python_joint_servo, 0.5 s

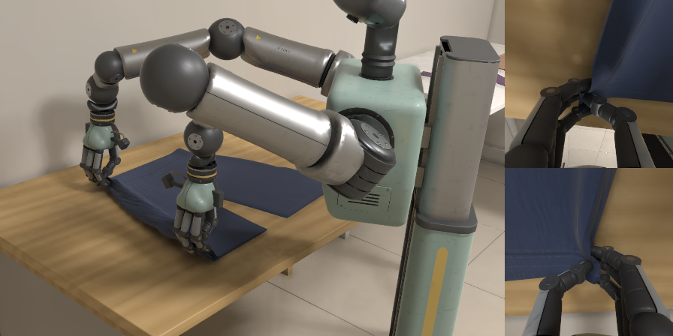R joints 107 5 -131 51 -67 37 74, 696 -134 34, 2 3 -100, 43 90 3, 1, tips 0 -2 140, 23 7 144, 0 16 147, -23 4 143. L joints 123 32 -116 137 -67 12 -105, 370 140 48, 1 3 -100, -43 -90 -3, 0, tips 0 0 140, 23 -2 143, 0 -17 148, -23 3 141. Torso joints 577. Base. Camera 68 1277 721, 16 -91 -39, -98 -19 6
right.servo_j([1.863, 0.088, -2.279, 0.887, -1.162, 0.651, 1.290])
right.gripper.move(0.001)
right.move_thumb(0.000, -0.002, 0.140)
right.move_index(0.023, 0.007, 0.144)
right.move_middle(0.000, 0.016, 0.147)
right.move_ring(-0.023, 0.004, 0.143)
left.servo_j([2.138, 0.556, -2.028, 2.389, -1.162, 0.216, -1.825])
left.gripper.move(0.000)
left.move_thumb(0.000, 0.000, 0.140)
left.move_index(0.023, -0.002, 0.143)
left.move_middle(0.000, -0.017, 0.148)
left.move_ring(-0.023, 0.003, 0.141)
torso.move(0.577)
base.move(0.000, 0.000, 0.000)

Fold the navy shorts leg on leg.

right.servo_j([1.908, 0.155, -2.229, 0.967, -1.169, 0.628, 1.297])
right.gripper.move(0.000)
right.move_thumb(0.000, 0.014, 0.130)
right.move_index(0.023, -0.004, 0.140)
right.move_middle(0.000, -0.005, 0.139)
right.move_ring(-0.023, -0.003, 0.140)
left.servo_j([2.232, 0.500, -1.927, 2.397, -1.205, 0.358, -1.748])
left.move_thumb(0.000, -0.017, 0.129)
left.move_index(0.023, 0.005, 0.140)
left.move_middle(0.000, 0.006, 0.139)
left.move_ring(-0.023, 0.005, 0.140)
